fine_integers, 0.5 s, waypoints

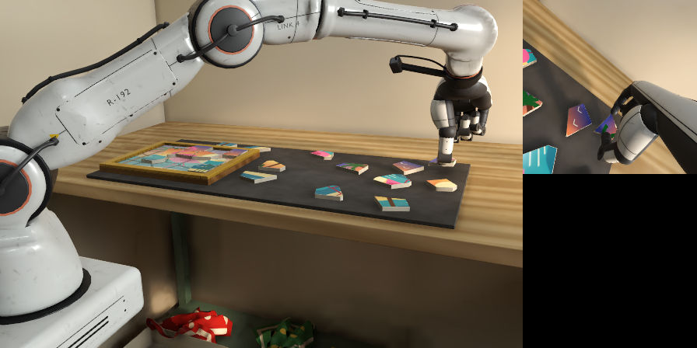R 659 -527 29, 0 0 -100, 100 3 0, 29, tips 22 32 158, 23 100 157, 9 63 89, -14 60 80, -31 60 72. Camera -385 -569 309, 88 38 -29, 39 -92 -3
65857,-52657,2913,21877,22515,6,2882,2227,3150,15821,2330,9998,15684,884,6327,8909,-1406,6002,7982,-3115,5970,7215

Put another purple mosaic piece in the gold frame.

64540,-33010,4307,26085,17448,-3,1382,2269,4013,15646,2435,9335,15506,883,6282,8957,-1424,6051,7973,-3060,5971,7191
